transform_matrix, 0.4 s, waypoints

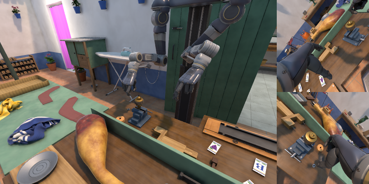R 454 -194 163, 0 0 -100, 98 21 0, 24, tips 16 20 107, 16 74 107, 6 43 74, -10 40 66, -21 39 59. L 411 118 234, 0 0 -100, -94 34 0, 96, tips 15 12 123, 24 -105 124, 6 -106 125, -10 -40 66, -21 -39 59. Base. Camera 996 284 555, -70 -55 -46, -60 80 -4
right matrix: -0.214 0.977 0.004 0.454 0.977 0.214 0.000 -0.194 -0.001 0.004 -1.000 0.163; gripper: 0.024; thumb: 0.016 0.020 0.107; index: 0.016 0.074 0.107; middle: 0.006 0.043 0.074; ring: -0.010 0.040 0.066; little: -0.021 0.039 0.059
left matrix: -0.342 -0.940 0.000 0.411 -0.940 0.342 -0.002 0.118 0.002 0.000 -1.000 0.234; gripper: 0.096; thumb: 0.015 0.012 0.123; index: 0.024 -0.105 0.124; middle: 0.006 -0.106 0.125; ring: -0.010 -0.040 0.066; little: -0.021 -0.039 0.059
base: 0.000 0.000 0.000

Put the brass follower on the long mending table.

right matrix: -0.215 0.977 0.002 0.474 0.977 0.215 0.002 -0.132 0.002 0.002 -1.000 0.198; index: 0.017 0.073 0.108; ring: -0.010 0.040 0.065
left matrix: -0.342 -0.940 0.000 0.411 -0.940 0.342 -0.001 0.118 0.001 0.000 -1.000 0.234; index: 0.024 -0.106 0.124; middle: 0.005 -0.106 0.125; little: -0.021 -0.039 0.060
